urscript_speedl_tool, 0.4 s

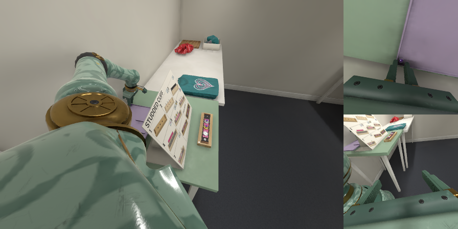R 287 499 -165, -4 42 91, 100 -3 6, 110. L -283 537 658, -27 96 7, -26 0 -97, 19. Base. Head 60 45. Camera 569, 0 70 71, 100 0 0

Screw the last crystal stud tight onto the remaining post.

speedl(in_tool([0.000, 0.000, 0.000, 0.00, 0.00, 0.00]), a=5) # right
rq_move(0) # right
speedl(in_tool([0.005, 0.000, 0.018, 0.00, 0.00, 0.00]), a=5) # left
rq_move(212) # left
set_base([0.000, 0.000, 0.000])
set_head([0.00, 0.00])
